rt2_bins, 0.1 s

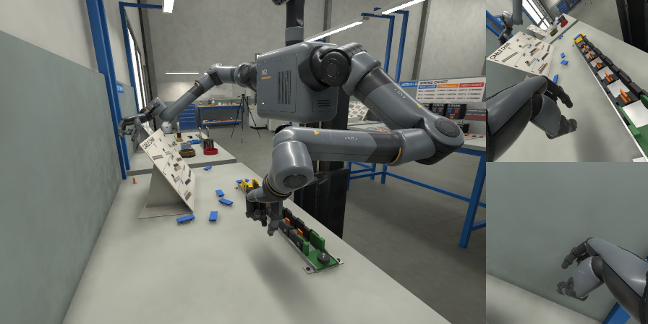R 592 -469 242, 30 46 -84, 95 -16 25, 15, tips 17 25 124, 25 68 125, 6 44 75, -13 41 67. L 348 254 86, 1 -4 -100, 0 100 -4, 12, tips 17 -26 123, 25 -66 125, 6 -44 75, -13 -40 67. Base. Camera 657 702 410, -47 -84 -27, -87 49 -3

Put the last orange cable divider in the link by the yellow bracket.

0 128 115 111 127 138 119 215 128 128 128 128 128 128 128 128 128 128 128 128 128 128 128 128 128 128 222 128 128 128 128 128 128 128 128 128 128 128 128 128 128 128
